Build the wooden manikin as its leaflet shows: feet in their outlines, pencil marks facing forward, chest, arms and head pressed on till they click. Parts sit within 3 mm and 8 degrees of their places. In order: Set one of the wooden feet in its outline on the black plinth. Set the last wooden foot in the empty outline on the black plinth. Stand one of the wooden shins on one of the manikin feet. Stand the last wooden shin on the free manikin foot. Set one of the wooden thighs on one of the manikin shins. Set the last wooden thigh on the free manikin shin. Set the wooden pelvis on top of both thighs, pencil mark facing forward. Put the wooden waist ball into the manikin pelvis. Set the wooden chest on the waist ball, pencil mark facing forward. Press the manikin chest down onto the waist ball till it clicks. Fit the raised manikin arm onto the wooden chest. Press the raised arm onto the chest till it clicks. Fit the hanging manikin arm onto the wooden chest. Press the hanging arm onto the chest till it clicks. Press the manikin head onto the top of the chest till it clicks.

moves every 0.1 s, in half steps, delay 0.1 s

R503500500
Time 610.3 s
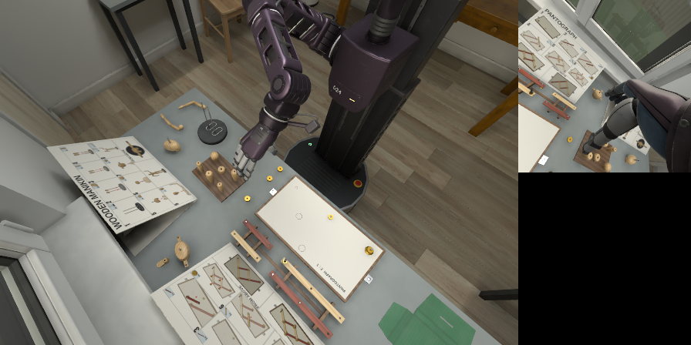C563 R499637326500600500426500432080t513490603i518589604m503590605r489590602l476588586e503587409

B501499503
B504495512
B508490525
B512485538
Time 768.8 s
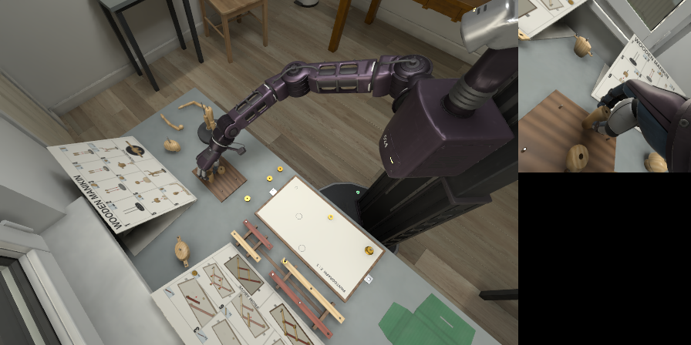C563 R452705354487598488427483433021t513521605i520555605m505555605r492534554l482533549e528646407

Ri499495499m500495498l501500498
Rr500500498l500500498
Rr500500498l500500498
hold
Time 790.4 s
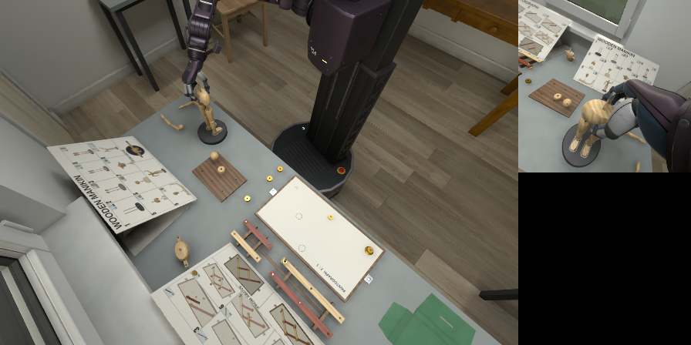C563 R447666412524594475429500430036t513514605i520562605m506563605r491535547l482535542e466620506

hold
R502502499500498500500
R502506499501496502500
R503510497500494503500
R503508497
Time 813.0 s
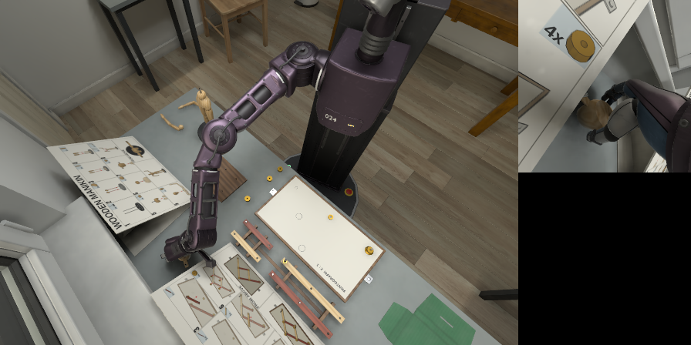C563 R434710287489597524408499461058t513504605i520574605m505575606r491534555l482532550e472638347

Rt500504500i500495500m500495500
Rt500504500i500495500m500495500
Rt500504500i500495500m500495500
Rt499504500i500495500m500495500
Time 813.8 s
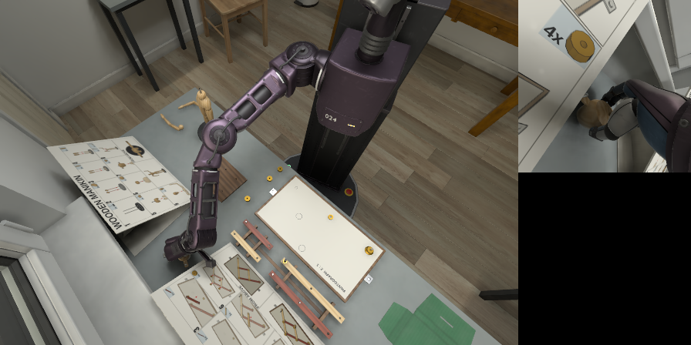C563 R434709287489597524408499461039t513510605i520562606m505562606r491534555l482532550e472638347

Rt501513498i500496499m500496498r500500498l501501498
Rt501518497i499494499m500494498
Rm500493498r500500497
Rt501516497i499491498m500491497l501500498
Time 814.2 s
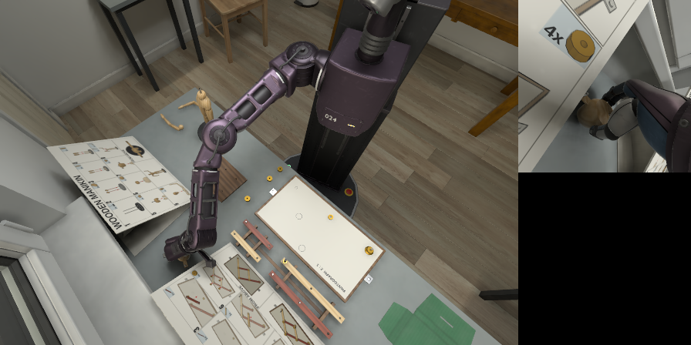C563 R434710287489597524408499461037t513513604i520563605m505563605r491534554l482533548e472638347

Ri499490498r500500498
Rr500500498l500500498
hold
R503494500t500516497m500492498r500500498l500500498
R503474500500496500500
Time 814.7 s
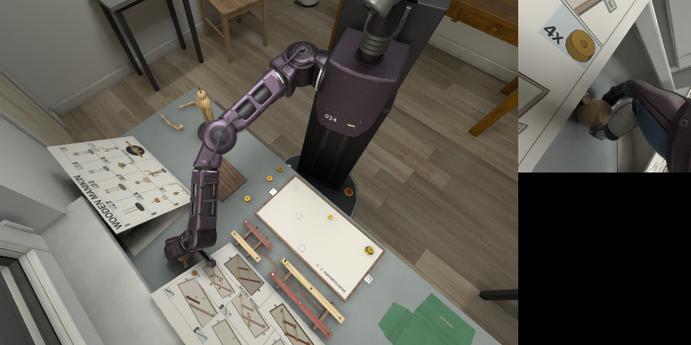C563 R434710287489597524408499461037t513512604i520562605m505562605r492534551l482533546e472638347

R503448500500490500500r500501498l500501498
R501420502500478500500e466436531
R503406503500468500500
R504396502500462500500r500501498l500501499
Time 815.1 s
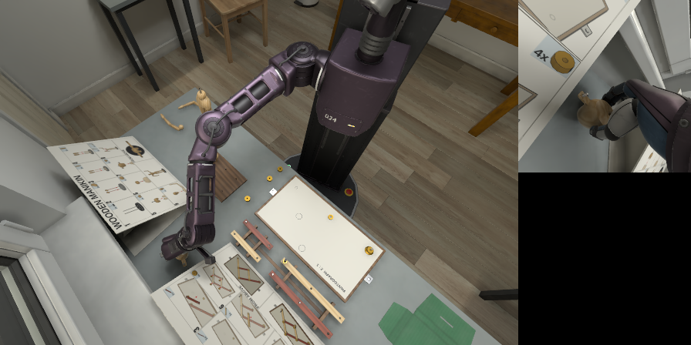C563 R434701287488597523411499454037t513512604i520562605m505562605r492535549l482534544e468631351

R504394502500458500500
R504392502502458499500
R504394502502458499500
R508398501500460500500e484450544
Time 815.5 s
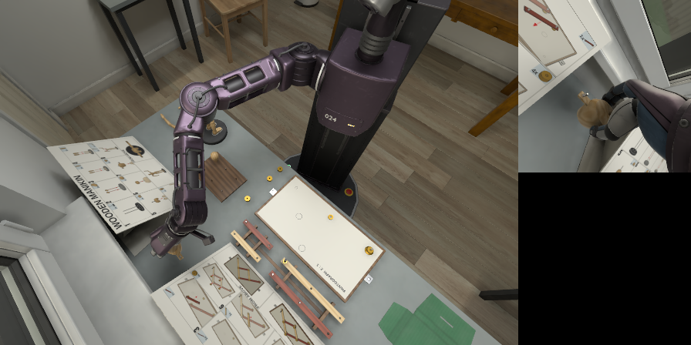C563 R434678287481597518429500429037t512512604i520562605m505562605r492536547l482535543e460616363

R513402500500458500500e489450540
R526410500500458500500
R538420500500460500500
R554432497500460500500
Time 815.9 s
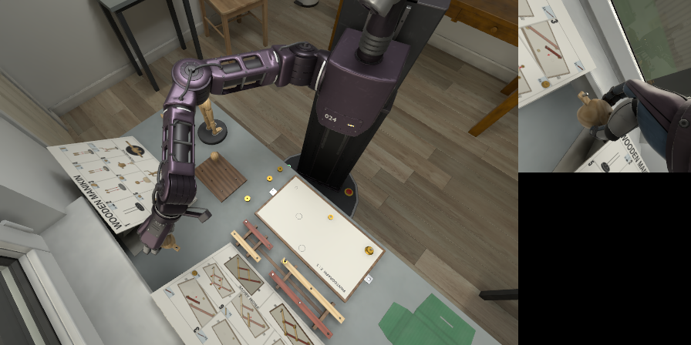C563 R437662287477597513449499414037t512512604i520562605m505562605r492536547l482535543e459609369

R566444495500460500500
R582454493500458500500
R593462494502458499500
R600468493502458499500e506480501
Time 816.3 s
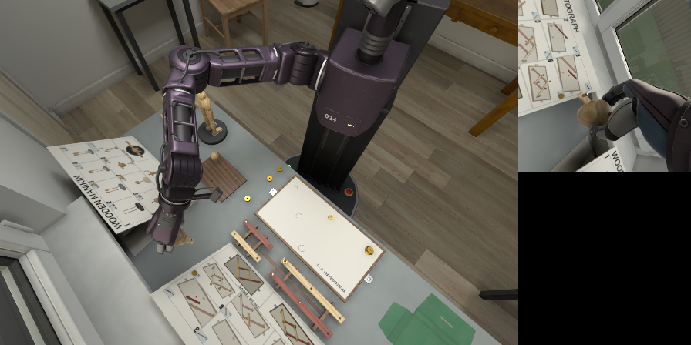C563 R449650286474596506475499403037t512512604i520562605m505562605r492536547l482535543e458605373

R600470493500460500500
R602470492500460500500
R602470492502460499500
R602468492502458499500
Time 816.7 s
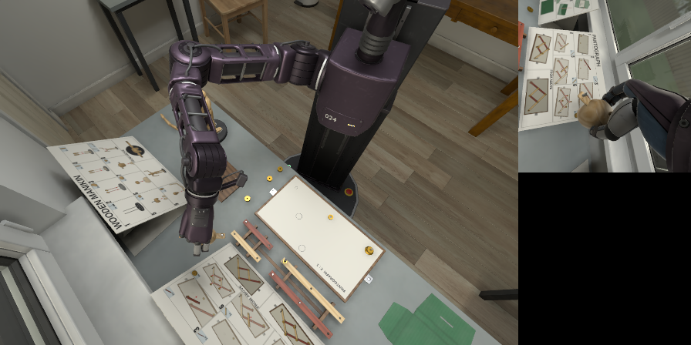C563 R470644284474596498506500400037t512512604i520562605m505562605r492536547l482535543e460601371

R602470492500458500500e516482479
R602470492500458500500e518480478
R602470492500460500500
R602470492502460499500
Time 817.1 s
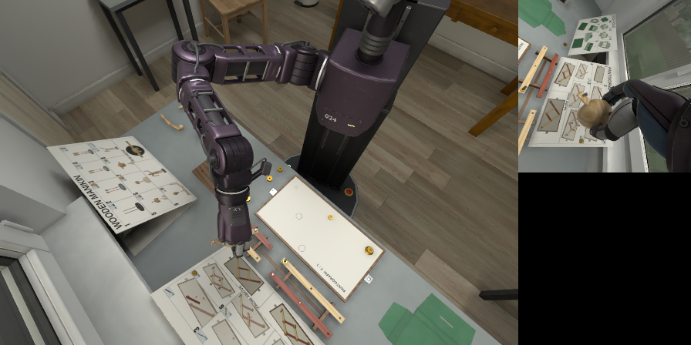C563 R488639282475596492531500405037t512512604i520562605m505562605r492536547l482535543e463598368

R600472493502460499500
R597470493500460500500
R596470494499460498500
R583476494499466498500e527490467
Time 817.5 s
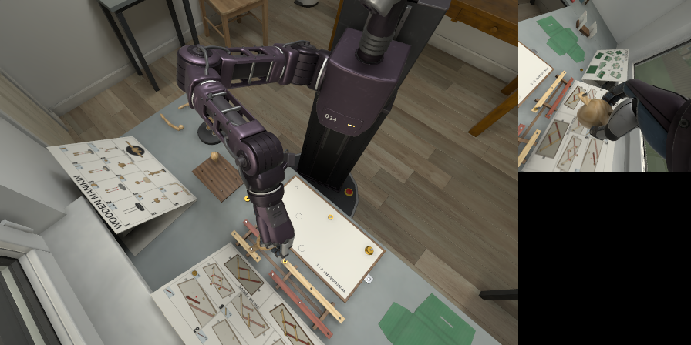C563 R509632280478596485559501419037t512512604i520562605m505562605r492536547l482535543e469595359

R566482495500474500500
R537488498500484500500
R516494500
hold
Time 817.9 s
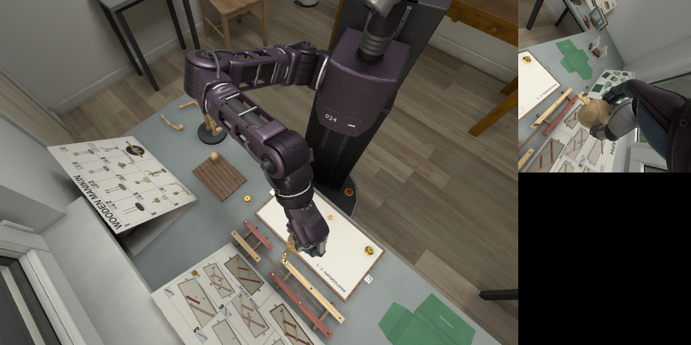C563 R520629279481596481571500430037t512512604i520562605m505562605r492536547l482535543e472594355

hold
hold
hold
R503500500
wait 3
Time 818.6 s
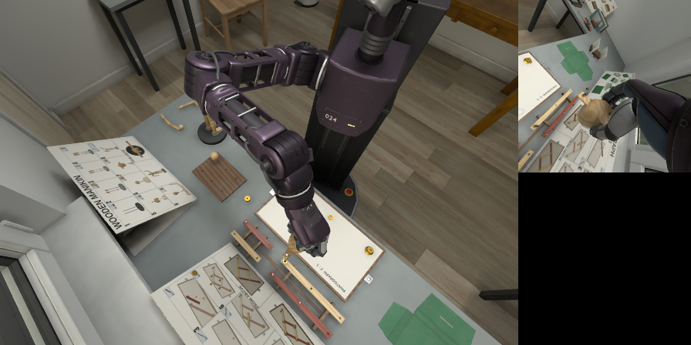C563 R520629279482597481571500430037t512512604i520562605m505562605r492536547l482535543e472595355

B499499500
B497496502
B493492504
B489488506
B485483507
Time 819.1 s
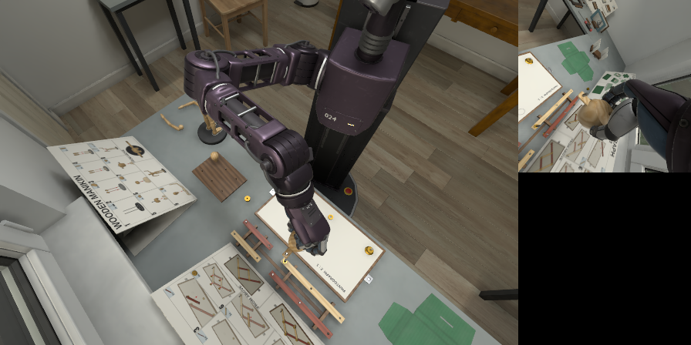C563 R520629281482597481572500430037t512512604i520562605m505562605r492536547l482535543e471594358

R504498505 B481479509
B478475512
B475471514
B471467515
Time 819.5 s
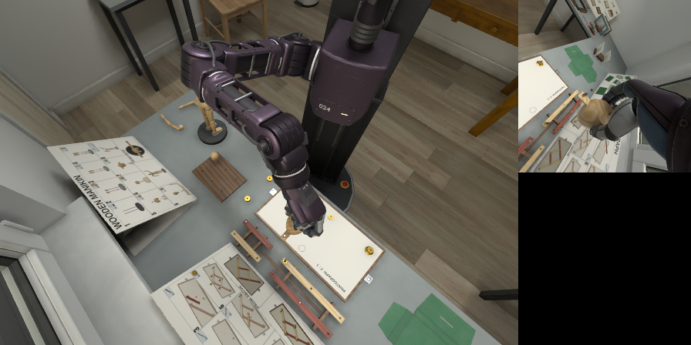C563 R519629290482597481573500432037t512512604i520562605m505562605r492536547l482535543e468594364

B468464516
B465460518
B463457520
B460454521
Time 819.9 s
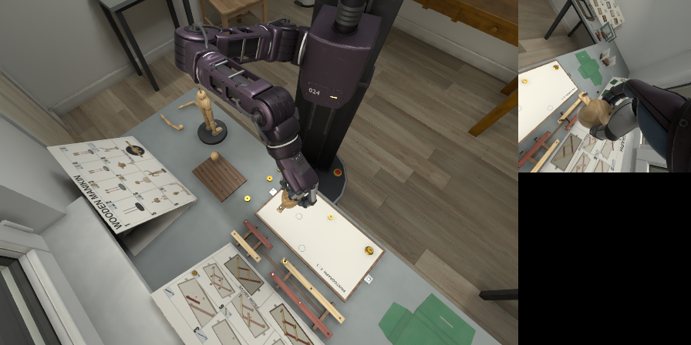C563 R517629306483597480576500436037t512512604i520562605m505562605r492536547l482535543e463594378

B459452522
B457449523
B455446524
R500498503 B453445524
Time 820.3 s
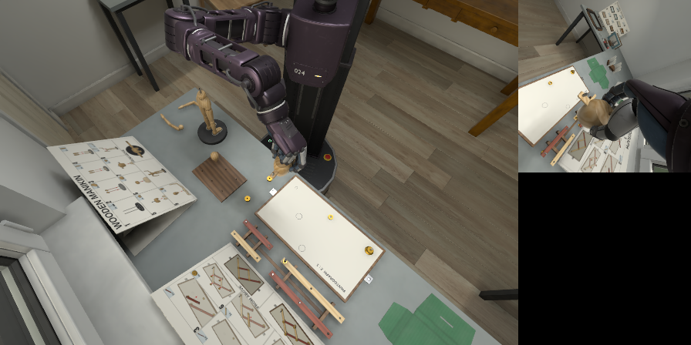C563 R513629327484597479581500441037t512512604i520562605m505562605r492536547l482535543e454594395

B451444525
B451444526
B451442526
B450441527
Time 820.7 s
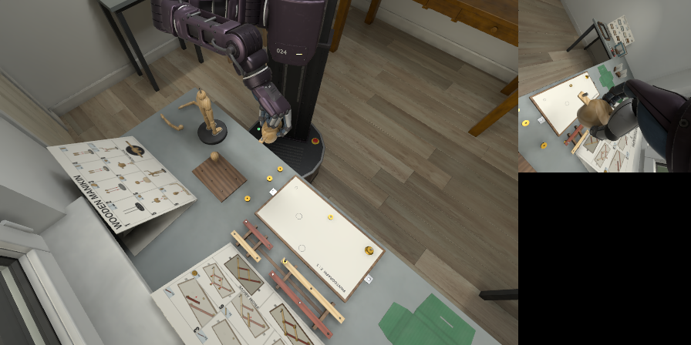C563 R506629352486597478585500447037t512512604i520562605m505562605r492536547l482535543e442594415

B450441527
B451442526
B451443525
B452445525
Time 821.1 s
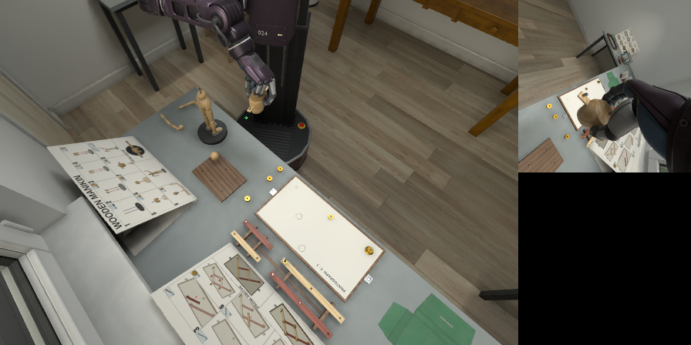C563 R495629379488597477589500454037t512512604i520562605m505562605r492536547l482535543e425594440

B453445525
B455447524
B456448523
B458451522
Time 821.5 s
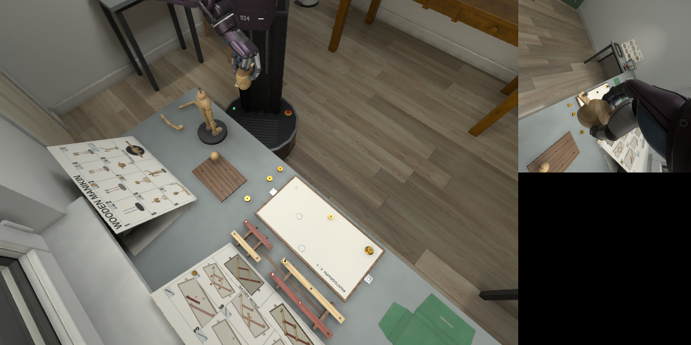C563 R487629399490597476592500460037t512512604i520562605m505562605r492536547l482535543e414594453

Rt502516498m500493499r500501500 B460454521
B462457520
B465460519
B468462517
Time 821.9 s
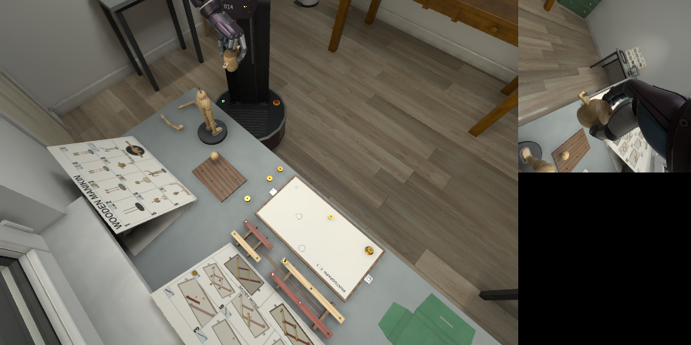C563 R476629420491597475594500467037t513512605i520562605m505562606r492536547l482535543e398594469

B471466515
B474470513
B478475512
B481478510
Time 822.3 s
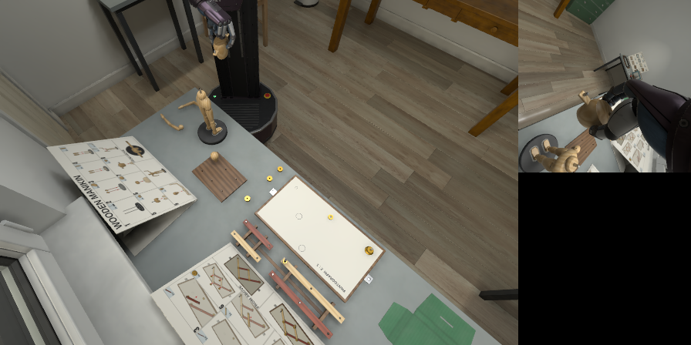C563 R468629431492597475595500470037t513512605i520562605m505562606r492536547l482535543e391594476

B485483508
Rt500517497i500491498 B488486506
B492491504
B496495502
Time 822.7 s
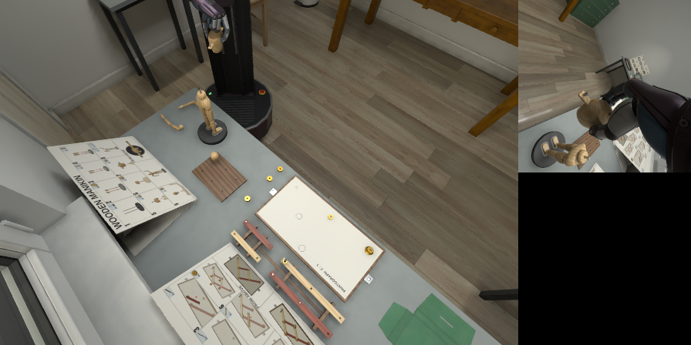C563 R464629438493597475596500473037t513512605i520562605m505562606r492536547l482535543e385594481

B499497502
B499493505
B499485511
B499476516
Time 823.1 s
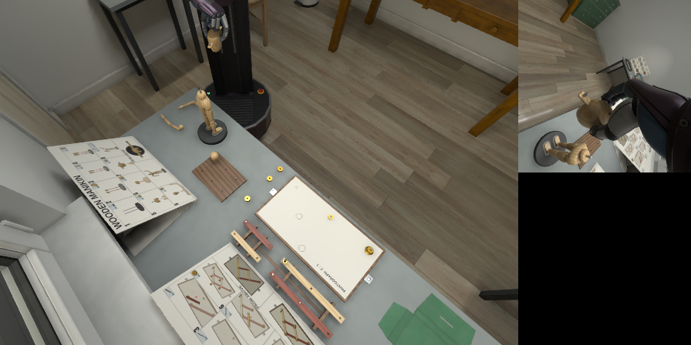C563 R463629439493597475597500474037t513512605i521562605m505562606r492536547l482535543e382595481

B499468521
B498461526
B498456530
B498449534
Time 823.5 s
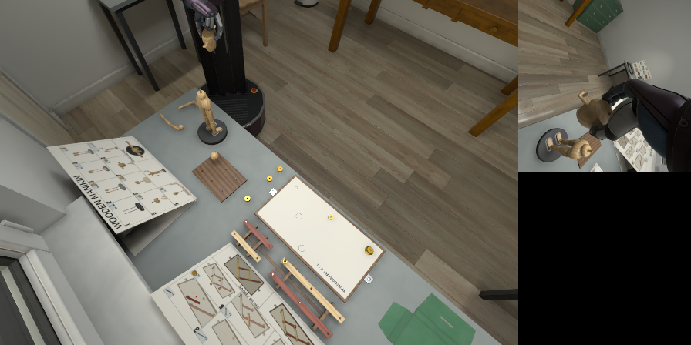C563 R458629440495597474598500479037t513512605i521562605m505562606r492536547l482535543e376594478

B498444538
B498439541
B498436543
B498434544
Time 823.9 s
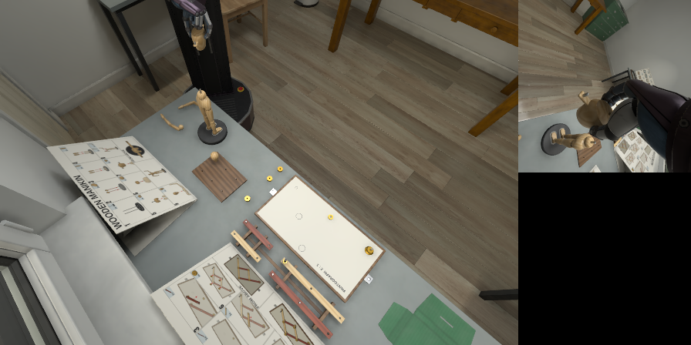C563 R447629442498597474600500491037t513512605i521562605m505562606r492536547l482535543e359594468

B498433545
B498433545
B499434544
B499435543
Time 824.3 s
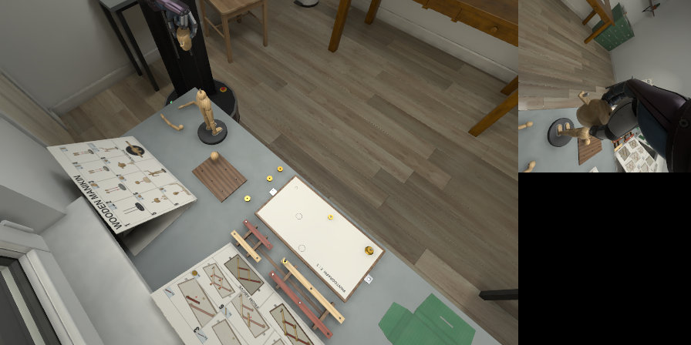C563 R435629441501597474600500504037t513512605i521562605m505562606r492536547l482535543e345594456

Rt502516497m500492497 B498437542
B498442539
B498446536
B498451533
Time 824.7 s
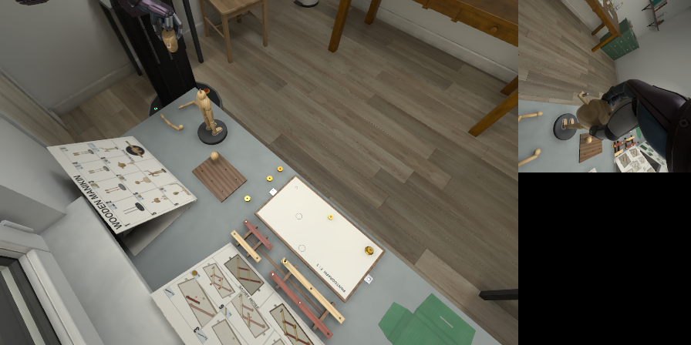C563 R424629440504597474599500516037t513512604i521562605m505562605r492536547l482535543e334594444

B498458529
B499464524
B499470520
B499479514
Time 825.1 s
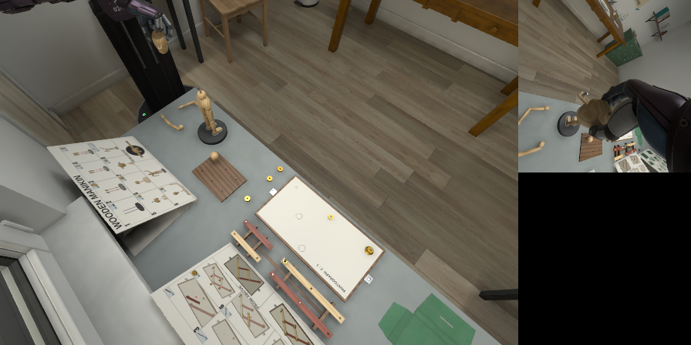C563 R418629438506597475597500524037t513512604i521562605m505561605r492536547l482535543e327594435

B499487509
hold
hold
hold
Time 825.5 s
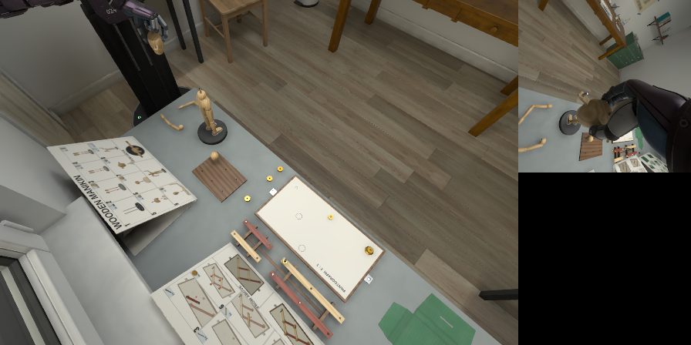C563 R416629437507597475596500526037t513512604i521562605m505561605r492536547l482535543e326594433

hold
hold
hold
Ri498492499m500493499
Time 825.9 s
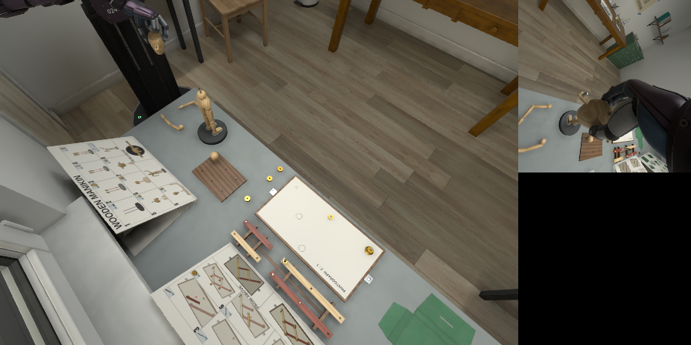C563 R416629437507597475596500526037t513512604i521562605m505561605r492536547l482535543e326594433

hold
hold
hold
B501498502
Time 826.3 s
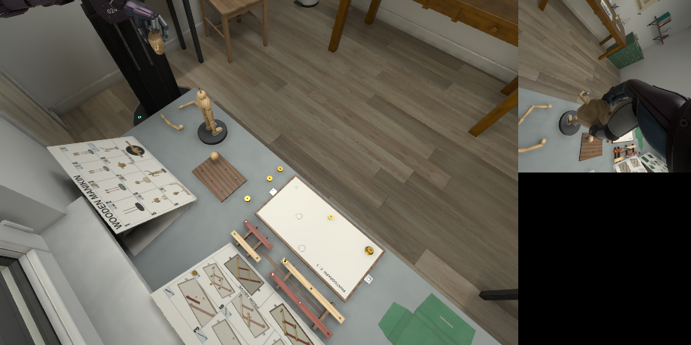C563 R416629437507597475596500526037t514512604i520562606m506562606r492536547l482535543e326594433

B506491510
B513482521
B520472532
B526464542
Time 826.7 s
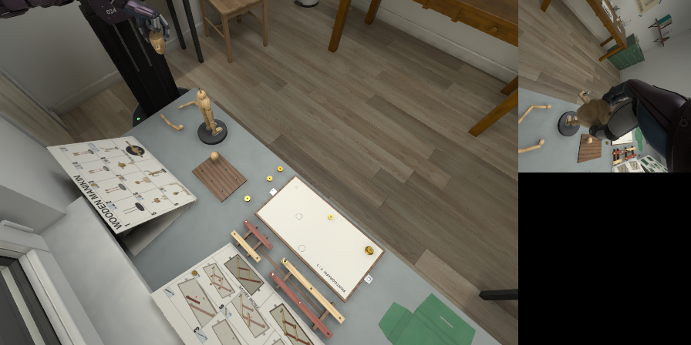C563 R418629436508596475595500530037t514512604i520562606m506562606r492536547l482535543e329594425

B532457551
B536452557
B538449561
B540447563
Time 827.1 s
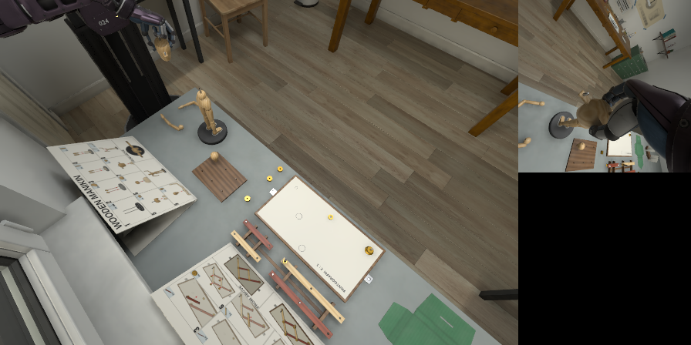C563 R424629427511596476591500542037t514512604i520562606m506562606r492536547l482535543e336594408

B542446565
Rt500516497 B540447563
B537450560
B534455554
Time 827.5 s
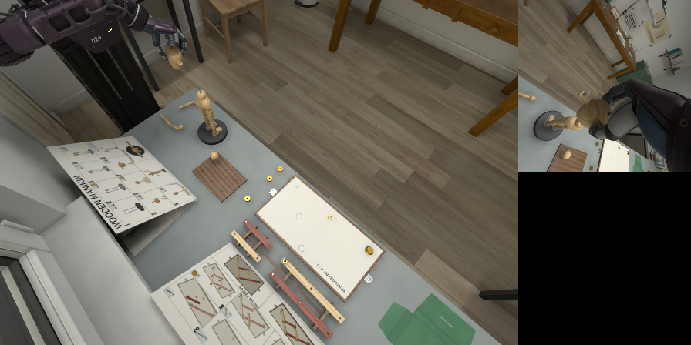C563 R436629417516597479580500560037t513512604i520562606m506562606r492536547l482535543e356594378

B529462545
B523468537
B516477527
B509487516
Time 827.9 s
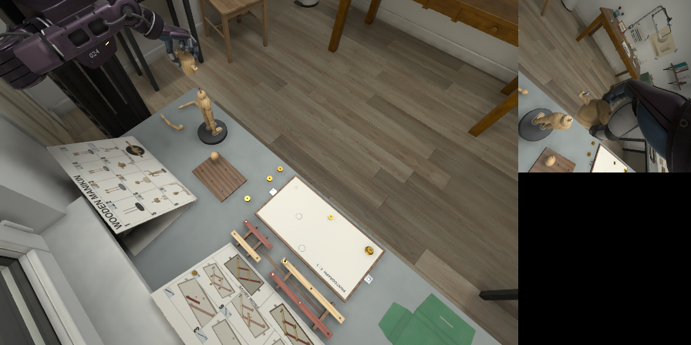C563 R445629412518597481572500569037t513512604i520562606m506562606r492536547l482535543e367594367

hold
hold
hold
hold
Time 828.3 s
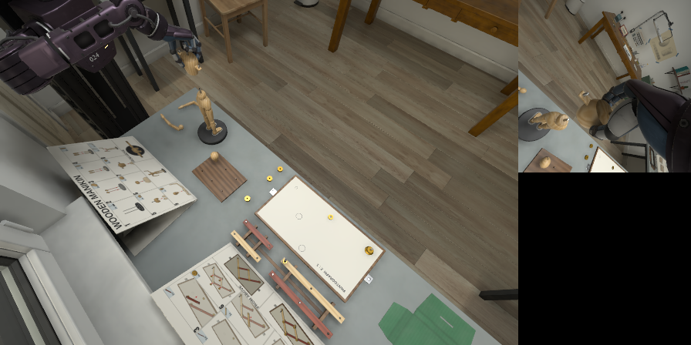C563 R446629413519596481570500571037t513512604i520562606m506562606r492536547l482535543e370594364

hold
hold
hold
R502518506
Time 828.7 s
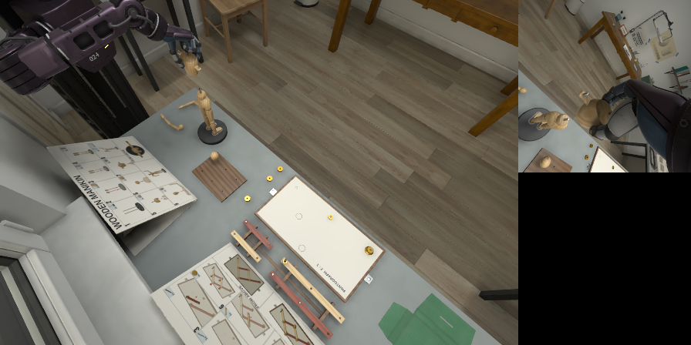C563 R446629412519597482570500571037t513512604i520562606m506562606r492536547l482535543e370595363

R505538503
R508552504
R508552504
R505550506
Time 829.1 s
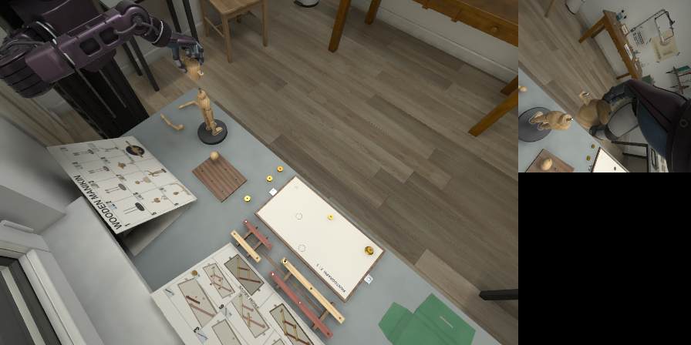C563 R447635412518597482570500571037t513512604i520562606m506562606r492536547l482535543e371597363

R501544504
R500524503t500516497m499492497
hold
R498500504
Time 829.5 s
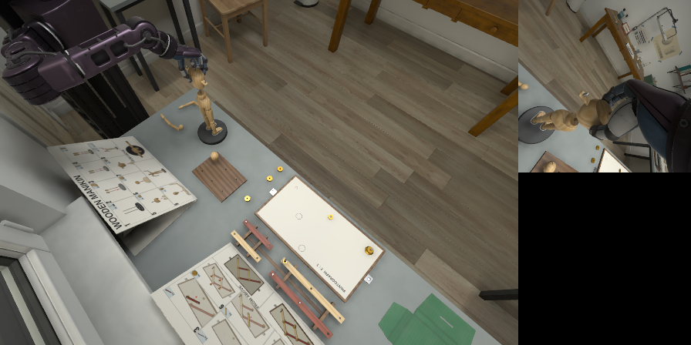C563 R448644412519597482570500571037t513512604i520562606m505562606r492536547l482535543e372602362

hold
hold
R498500501502500499500
R499504498504498499500
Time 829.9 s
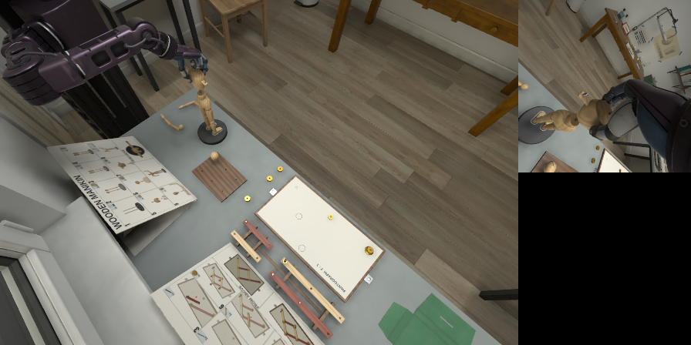C563 R448644412519597482570500571037t513512604i520562606m505562605r492536547l482535543e372602362

R497508497506496498500
R499510498505496496500
R498510501
R500508503e499500498
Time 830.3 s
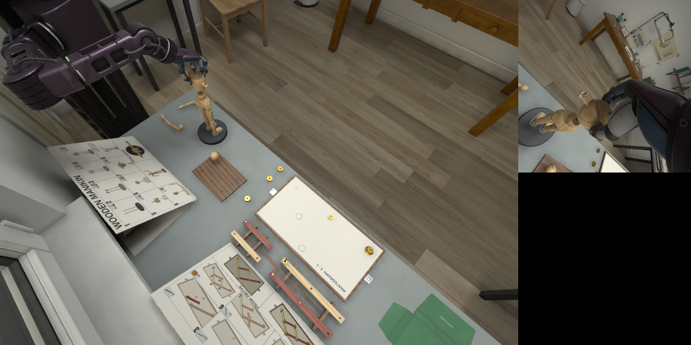C563 R448646412520597485569497572037t513512604i520562606m505562605r492536547l482535543e371604360

R500508503e500498500
R500508503
R500510503
R500508503
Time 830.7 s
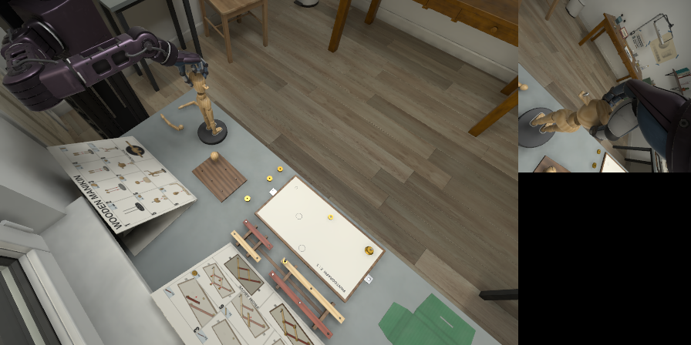C563 R448648412521597485569496573037t513512604i520562606m505562605r492536547l482535543e371604360

R498508504
R498508504
R498508501
R498508501t499516498i500492498
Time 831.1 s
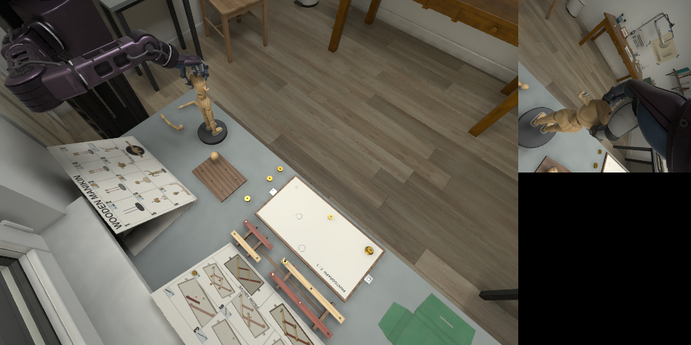C563 R448650412521597485569496573037t513512604i520562606m505562605r492536547l482535543e371605360

R500510503
hold
R500504503
R500498503t501517497
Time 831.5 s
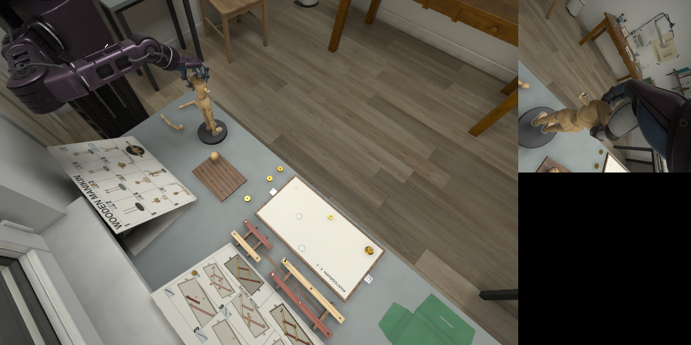C563 R448651412521597485569496573037t511512604i520561605m505562605r492536547l482535543e372606360

hold
hold
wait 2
Rt502517497
Rt502513499i499494499m500494499
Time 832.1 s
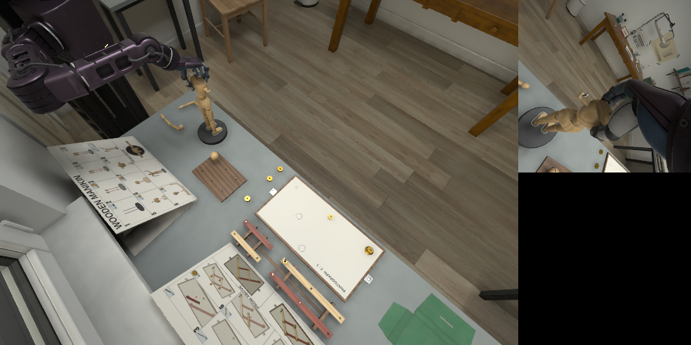C563 R448651412521597485569496573037t511512604i520561605m505562605r492536547l482535543e372606360

Rt501504500i500498500m500498500
Rt500499500i500501500m500501500
Rt499497500i500503500m500503500
Rt499495500i500505500m500505500
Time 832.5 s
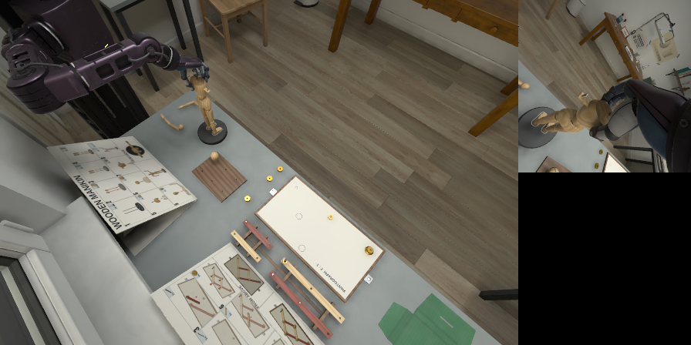C563 R448651412521597485569496573039t512511605i521562605m505563606r492536547l482535543e372606360

Rt500495500i500508500m500508500r500498502l500499503
Rt501499500i500506500r500499502
Rm500503500r500498505l501498505
R498498501r500500504l500500503
